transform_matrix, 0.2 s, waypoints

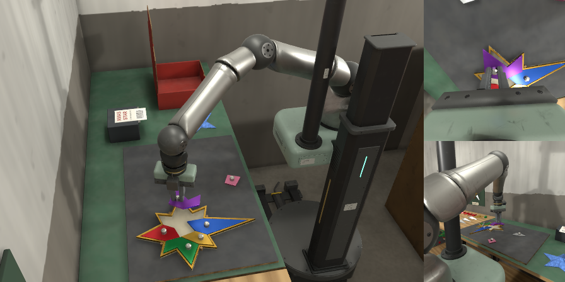R -221 607 73, 6 -2 -100, -32 -95 0, 14. Base. Camera -1057 666 960, 76 -15 -63, -18 -98 1
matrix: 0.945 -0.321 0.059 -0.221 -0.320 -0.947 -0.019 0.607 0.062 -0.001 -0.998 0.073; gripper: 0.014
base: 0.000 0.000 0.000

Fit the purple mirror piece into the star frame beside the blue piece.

matrix: 0.928 -0.370 0.050 -0.235 -0.369 -0.929 -0.021 0.600 0.054 0.001 -0.999 0.057; gripper: 0.000
